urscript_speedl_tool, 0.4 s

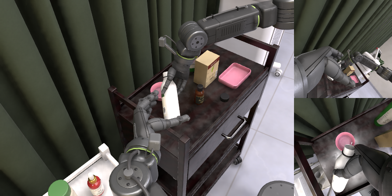R 17 621 600, -45 61 -65, 8 76 65, 36, tips 19 13 105, 17 60 105, 4 62 110, -11 61 102, -24 51 92. L 15 427 369, 74 18 65, 66 1 -75, 80, tips 13 7 104, 18 -86 105, 4 -86 105, -11 -86 102, -23 -84 88. Camera 1440, -6 73 68, 100 8 0

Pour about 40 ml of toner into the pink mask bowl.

speedl(in_tool([0.011, -0.041, -0.018, -0.40, 0.01, -0.57]), a=5) # right
rq_move(207) # right
set_thumb([0.003, 0.005, -0.003]) # right
set_index([0.001, -0.003, 0.000]) # right
set_middle([0.002, 0.006, 0.005]) # right
set_ring([-0.001, -0.002, -0.002]) # right
set_little([0.000, 0.000, 0.000]) # right
speedl(in_tool([0.000, 0.000, 0.000, 0.00, 0.00, 0.00]), a=5) # left
rq_move(2) # left
set_thumb([0.000, 0.000, 0.000]) # left
set_index([0.000, 0.000, 0.000]) # left
set_middle([0.000, 0.000, 0.000]) # left
set_ring([0.000, 0.000, 0.000]) # left
set_little([0.000, 0.000, 0.000]) # left
